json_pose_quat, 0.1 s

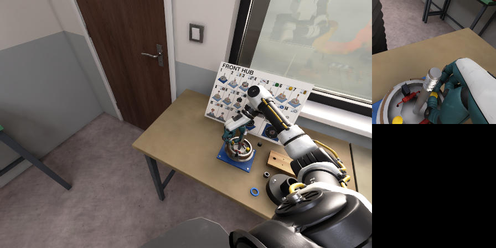R 360 -424 67, -31 13 -94, 39 92 0, 2, tips 18 33 107, 19 57 108, 6 43 67, -10 41 59, -21 41 54. Base. Head -27 46. Camera 68 -42 653, 61 -31 -73, -45 -89 0
{"arm": {"position": [0.360, -0.424, 0.067], "rotation": [0.168, -0.195, -0.966, -0.034], "gripper": 0.002, "thumb": [0.018, 0.033, 0.107], "index": [0.019, 0.057, 0.108], "middle": [0.006, 0.043, 0.067], "ring": [-0.010, 0.041, 0.059], "little": [-0.021, 0.041, 0.054]}, "base": [0.000, 0.000, 0.000], "head": [-0.472, 0.804]}

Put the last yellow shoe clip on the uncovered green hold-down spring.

{"arm": {"position": [0.359, -0.424, 0.067], "gripper": 0.004, "thumb": [0.018, 0.031, 0.107], "index": [0.019, 0.060, 0.108], "ring": [-0.010, 0.042, 0.059]}, "base": [0.000, 0.000, 0.001]}
